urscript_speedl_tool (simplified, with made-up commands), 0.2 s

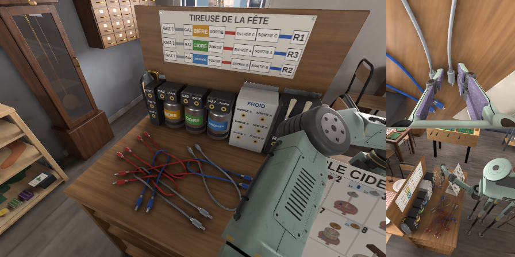R 532 541 329, -21 98 0, -4 0 -100, 30. Base. Camera 563, 0 63 78, 100 0 0

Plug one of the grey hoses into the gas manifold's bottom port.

speedl(in_tool([0.001, -0.001, 0.003, 0.00, 0.00, 0.00]), a=5)
rq_move(191)
set_base([0.000, 0.000, 0.00])
